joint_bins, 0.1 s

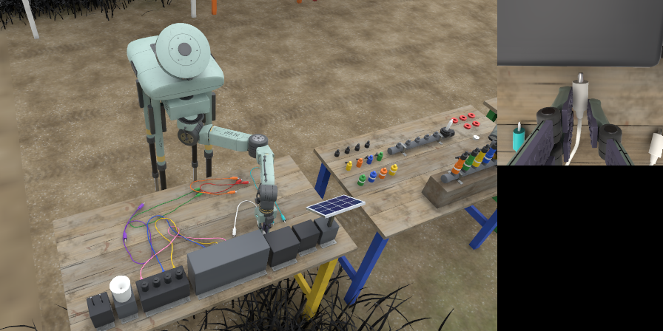R joints -49 96 81 74 -93 -99 -26, 828 127 884, 3 0 -100, 1 -100 0, 14. Torso joints 598. Base. Camera 1762 -496 2399, -62 34 -71, 42 91 7

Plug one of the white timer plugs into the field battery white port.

130 128 128 124 129 128 130 0 128 128 128 128
